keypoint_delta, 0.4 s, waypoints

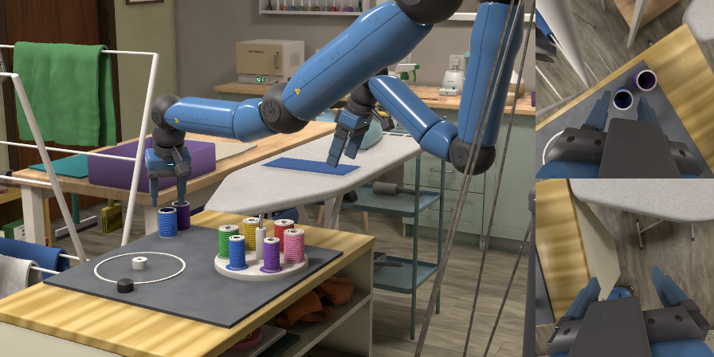R 177 460 2036, -30 94 18, 51 0 86, 94. L -233 507 1841, -9 94 33, 96 0 26, 50. Base. Camera 604, 0 24 97, 100 1 0

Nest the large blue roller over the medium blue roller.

R500500500 L499526500 B500500500
